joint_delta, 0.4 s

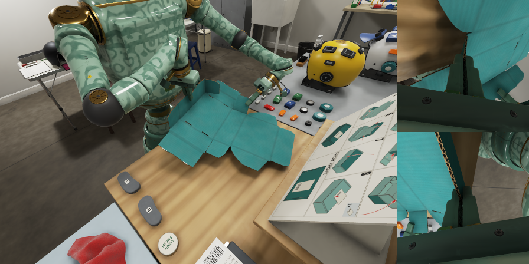R joints 73 22 -85 130 104 -108 33, 281 -5 185, -5 20 -98, -96 -29 -1, 3. L joints 39 43 -41 76 138 -107 -122, 430 218 92, -28 -73 -62, 28 -68 68, 2. Torso joints 343. Base. Camera 769 -422 591, -53 49 -69, 72 69 -7

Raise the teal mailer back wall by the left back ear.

R504496520450555521478497 L399565584741299654436498 B500500500
